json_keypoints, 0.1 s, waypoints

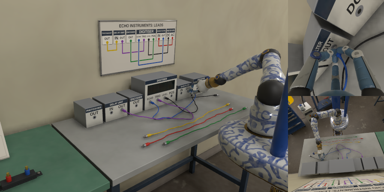R 696 -282 919, 85 4 -52, -52 -4 -85, 4, tips 0 -6 144, 11 4 146, -12 4 145. Base. Camera -330 1025 1435, 72 -61 -33, -64 -77 2
{"arm": {"points": [593.9, -286.4, 981.0, 702.7, -281.7, 929.2, 690.1, -282.6, 908.3], "thumb": [0.0, -5.8, 144.2], "index": [11.4, 4.4, 145.5], "middle": [-11.8, 4.1, 145.4]}, "base": [0.0, 0.0, 0.000]}

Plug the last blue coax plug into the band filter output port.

{"arm": {"points": [606.6, -285.5, 981.3, 713.6, -281.9, 926.3, 703.1, -282.7, 909.3], "thumb": [0.0, 0.4, 142.0], "index": [-8.6, -4.0, 132.8], "middle": [9.8, -2.5, 131.8]}, "base": [0.3, -0.5, 0.000]}
